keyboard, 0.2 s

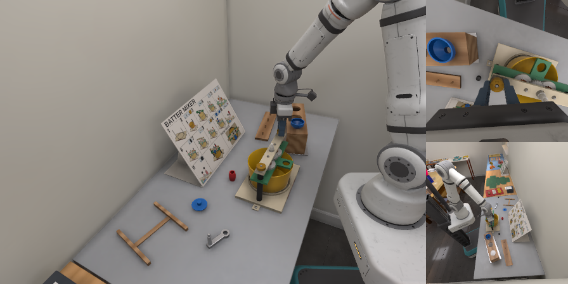R 211 569 812, 0 100 0, -12 0 -99, 27. Base. Camera 741, -4 60 80, 100 7 0

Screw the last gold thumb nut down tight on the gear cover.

> e24 x6
